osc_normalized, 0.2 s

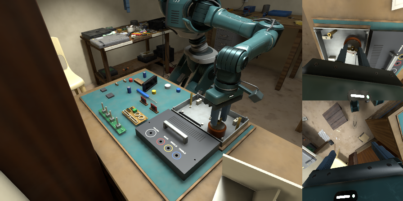R 357 -215 307, 0 0 -100, 0 100 0, 110. L 203 685 75, 1 1 -100, 97 23 1, 31. Base. Camera 501 1058 477, -16 -80 -58, -97 24 -6

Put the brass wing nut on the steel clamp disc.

[0.000, 0.000, 0.000, 0.000, 0.000, 0.000, -1.00, -0.001, 0.001, -0.027, 0.000, 0.000, 0.000, 0.64, 0.000, 0.000, 0.000]
